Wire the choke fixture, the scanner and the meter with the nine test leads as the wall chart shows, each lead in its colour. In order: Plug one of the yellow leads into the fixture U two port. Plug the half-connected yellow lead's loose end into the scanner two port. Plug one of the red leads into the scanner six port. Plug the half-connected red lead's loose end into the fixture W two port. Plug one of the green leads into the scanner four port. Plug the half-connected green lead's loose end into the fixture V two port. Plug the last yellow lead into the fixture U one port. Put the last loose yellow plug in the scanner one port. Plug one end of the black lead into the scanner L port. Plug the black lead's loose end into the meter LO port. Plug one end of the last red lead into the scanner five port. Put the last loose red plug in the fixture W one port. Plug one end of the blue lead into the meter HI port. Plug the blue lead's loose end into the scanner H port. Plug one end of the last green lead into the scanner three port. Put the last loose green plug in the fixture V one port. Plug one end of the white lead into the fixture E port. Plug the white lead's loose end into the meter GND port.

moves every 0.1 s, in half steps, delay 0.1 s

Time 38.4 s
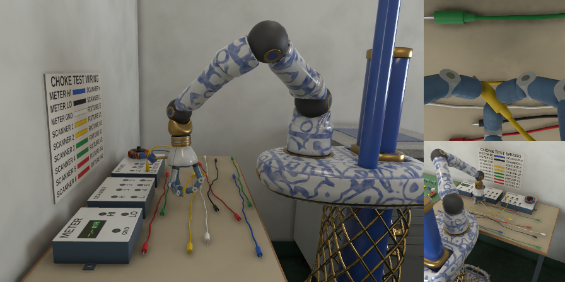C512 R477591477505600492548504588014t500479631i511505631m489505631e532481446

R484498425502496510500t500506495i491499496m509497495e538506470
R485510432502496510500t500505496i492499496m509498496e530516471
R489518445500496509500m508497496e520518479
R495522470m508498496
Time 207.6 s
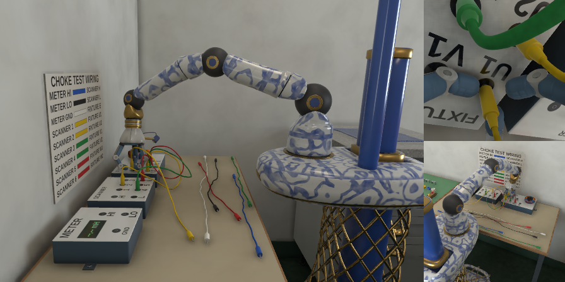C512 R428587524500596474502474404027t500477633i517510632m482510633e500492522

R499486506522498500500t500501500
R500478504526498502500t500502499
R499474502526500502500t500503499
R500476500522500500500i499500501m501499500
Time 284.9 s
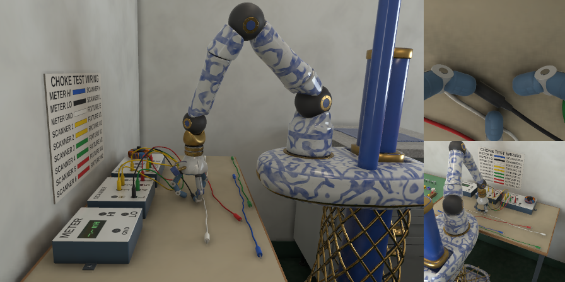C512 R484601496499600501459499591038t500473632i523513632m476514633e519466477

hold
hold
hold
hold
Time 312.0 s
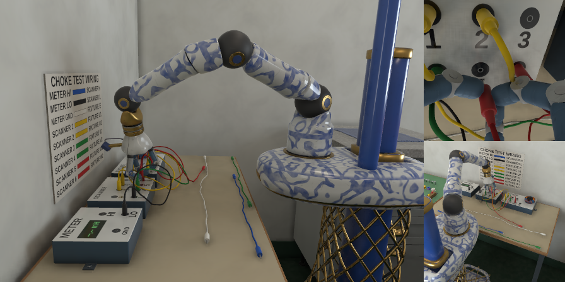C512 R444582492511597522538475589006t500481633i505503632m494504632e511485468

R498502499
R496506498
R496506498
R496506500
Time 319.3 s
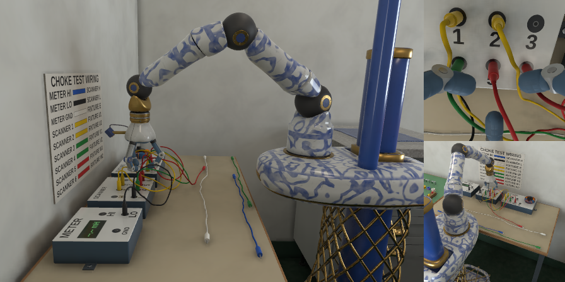C512 R443571490500600500540500592041t500473633i526515633m476514633e516470477

R515396505500484500500
R522408513501468498500
R533438537499454497500
R542470559499446497500
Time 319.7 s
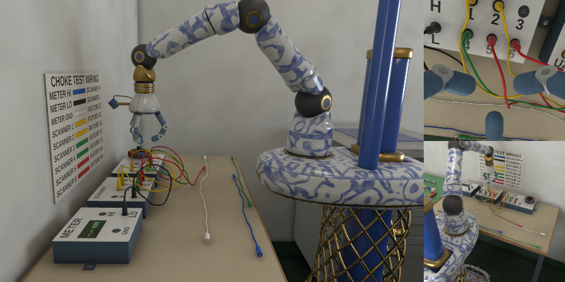C512 R448551494499600500519500598038t500473633i524513633m476514632e525459482

R542494568501440498500
R537506568501438498500
R536510567501438498500
R536514565501436498500
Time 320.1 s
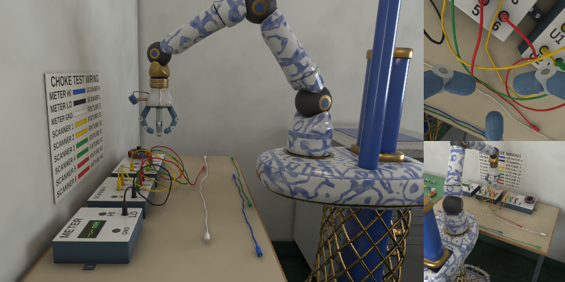C512 R457551509499600500473500596038t500473633i524513633m476514632e529452491

R536514563501432498500
R532514561501432498500
R530514560501434498500
R531514558499432497500
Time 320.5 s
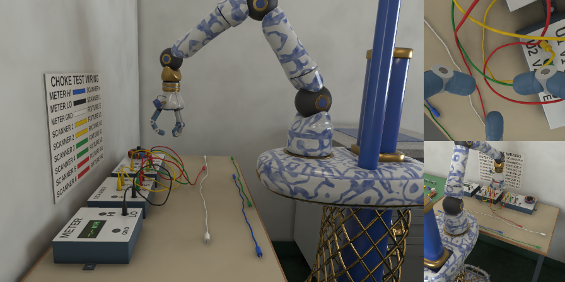C512 R464555523499600500429500570038t500473633i524513633m476514632e531449500

R531514558499432497500
R530512560500432500500
R531512558500430500500
R531512558500430500500
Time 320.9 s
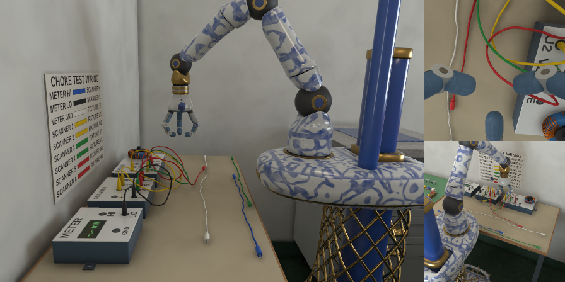C512 R471557536500600499403500524038t500473633i524513633m476514632e533448509

R529514557500432500500
R531514558501432498500
R533512559501432498500
R531512558500432500500e506502532
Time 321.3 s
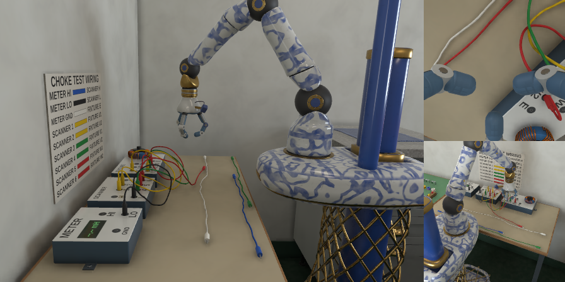C512 R478561549500600499404500472038t500473633i524513633m476514632e535448518

R530514560500432500500
R532516561500432500500
R534522562500434500500
R534528562500436500500
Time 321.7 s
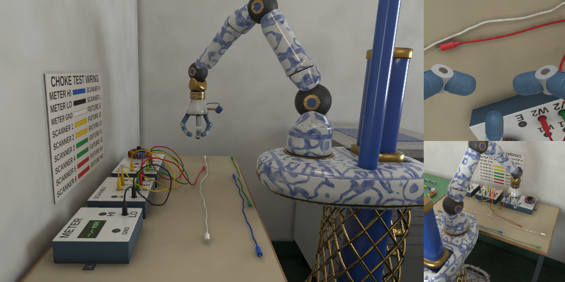C512 R485565563500600498430499428038t500473633i524513633m476514632e537449526

R529538557500438500500
R527550554500440500500
R521562542502444501500
R515572528502450501500
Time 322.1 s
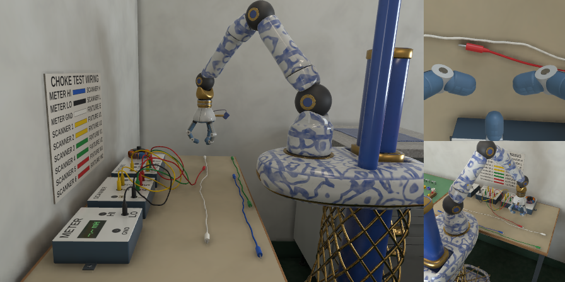C512 R491576574500600498469498405038t500473633i524513633m476514632e535454538

R506572514500462500500
R502562505500476500500
R500546500502488501500
R501528498
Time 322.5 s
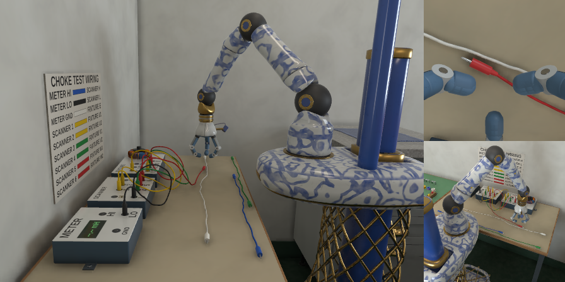C512 R492589576500600498490498401038t500473633i524513633m476514632e531462545

R501514498
R500504500
hold
hold
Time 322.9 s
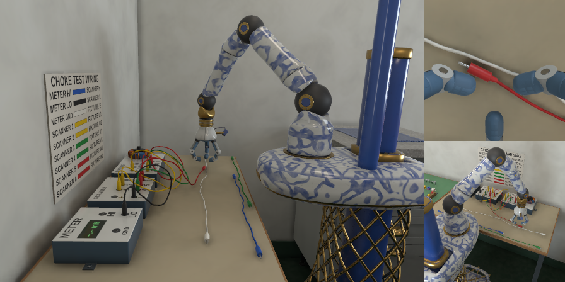C512 R492591576500600499490499401038t500473633i524513633m476514632e530463546

R502500505
R503502513
R504506524501500498500
R507510535501500494500
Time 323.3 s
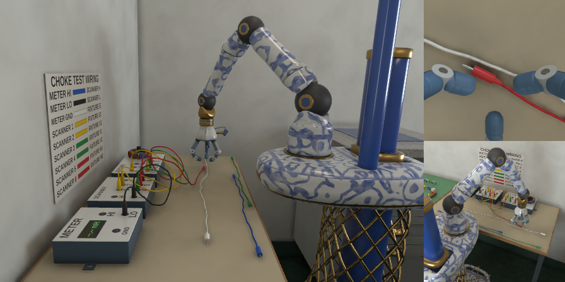C512 R493592579501600499489499401038t500473633i524513633m476514632e530464547

R508512547502502492500
R509514554504502491500
R510514556504502491500
R509516554504502491500
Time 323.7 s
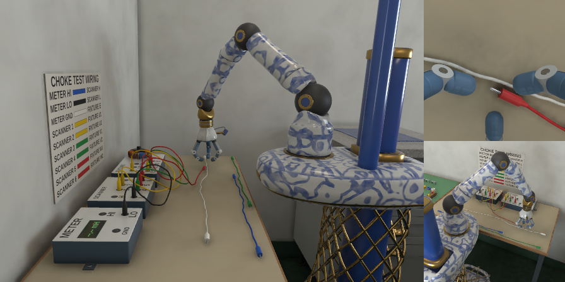C512 R495595590507600500488501401038t500473633i524513633m476514632e528470552

R507522539504502493500
R505526525e483526507
R503522513e487518504
R501516503e494510504
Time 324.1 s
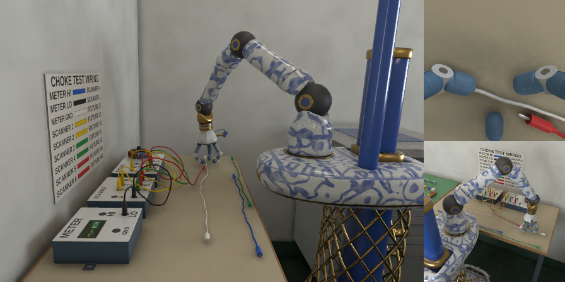C512 R496600597511599501487503401038t500473633i524513633m476514632e525476555

R505508498e500502500
R511502496e503496499
R520498496e507490499
R528498498e513488502
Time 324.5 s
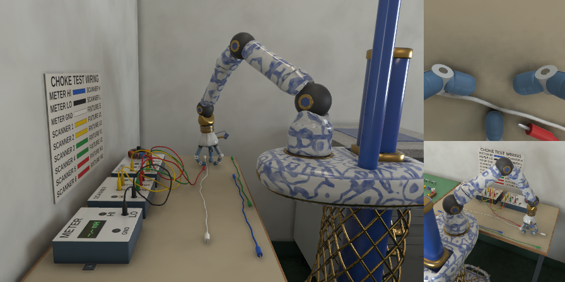C512 R499601596510599502488503401038t500473633i524513633m476514632e525475555

R531500496e514488503
R531500496
R522498496
R514498498m501500500
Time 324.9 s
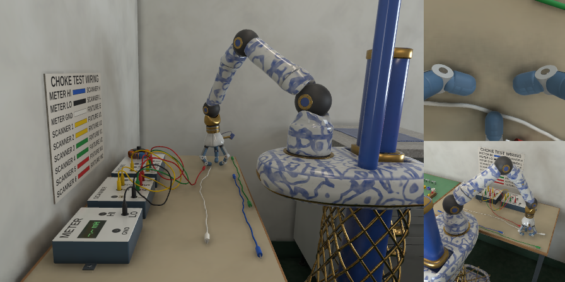C512 R505601595510599502487503401038t500473633i524513633m476514632e528473555

R504496500
R497492501
R494480499
R491470496
